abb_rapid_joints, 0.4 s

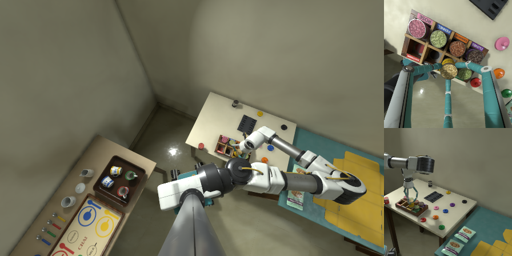R joints 77 117 -109 138 -110 66 -25, 154 -401 105, 0 0 -100, -66 -76 0, 40, tips 0 -24 199, 23 15 199, -23 14 199. Torso joints 444. Base. Camera 30 -25 1143, 35 -9 -93, -25 -97 -1
MoveAbsJ [77.4,116.7,-108.8,137.6,-109.8,65.5,-24.7], vmax, fine, tool0;
g_MoveTo 39.6;
Set_thumb [0.0,-23.7,199.0];
Set_index [23.5,14.5,199.1];
Set_middle [-23.3,14.2,199.5];
Set_torso [443.6];
Set_base [0.0,0.0,0.0];

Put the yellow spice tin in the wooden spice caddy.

MoveAbsJ [77.4,112.4,-115.2,134.6,-114.9,60.7,-21.4], vmax, fine, tool0;
g_MoveTo 24.4;
Set_thumb [0.0,-13.9,196.5];
Set_index [8.1,7.0,194.6];
Set_middle [-5.7,5.7,193.8];
Set_base [0.0,-0.2,0.0];
